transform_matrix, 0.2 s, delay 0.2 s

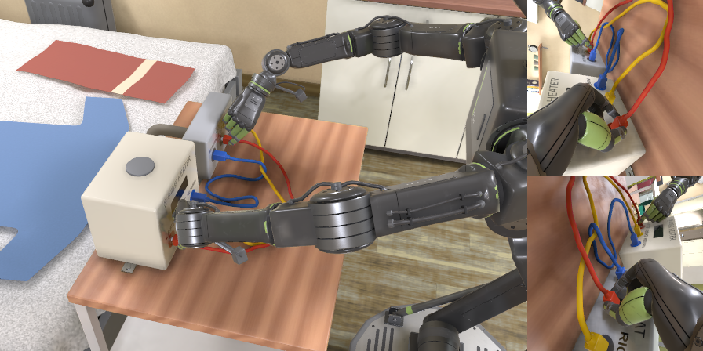R 647 -152 899, 53 4 -85, -5 100 1, 4, tips 18 34 124, 16 62 125, 7 45 62, -10 43 56, -22 42 51. L 647 216 899, 51 -4 -86, 6 100 -2, 5, tips 18 -33 123, 16 -60 125, 7 -45 63, -10 -43 56, -22 -42 51. Base. Camera 283 970 1809, 18 -73 -66, -97 -25 0
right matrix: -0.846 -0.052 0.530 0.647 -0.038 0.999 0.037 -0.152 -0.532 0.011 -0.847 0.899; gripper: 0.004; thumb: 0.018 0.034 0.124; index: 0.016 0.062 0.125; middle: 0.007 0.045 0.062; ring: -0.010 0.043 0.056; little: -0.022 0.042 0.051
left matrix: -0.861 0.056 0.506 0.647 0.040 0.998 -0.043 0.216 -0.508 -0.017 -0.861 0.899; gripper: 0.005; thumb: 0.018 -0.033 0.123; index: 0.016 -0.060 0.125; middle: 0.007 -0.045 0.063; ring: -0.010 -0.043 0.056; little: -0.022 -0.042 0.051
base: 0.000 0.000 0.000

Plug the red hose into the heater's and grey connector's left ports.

right matrix: -0.840 -0.052 0.540 0.662 -0.041 0.999 0.032 -0.158 -0.541 0.004 -0.841 0.900; gripper: 0.000; thumb: 0.020 0.068 0.107; index: 0.022 0.028 0.108; middle: 0.007 0.044 0.063; ring: -0.011 0.043 0.056; little: -0.021 0.041 0.052
left matrix: -0.851 0.052 0.523 0.663 0.040 0.999 -0.034 0.222 -0.524 -0.008 -0.852 0.902; gripper: 0.000; thumb: 0.021 -0.066 0.107; index: 0.023 -0.026 0.106; middle: 0.007 -0.044 0.063; ring: -0.011 -0.043 0.056; little: -0.021 -0.042 0.051
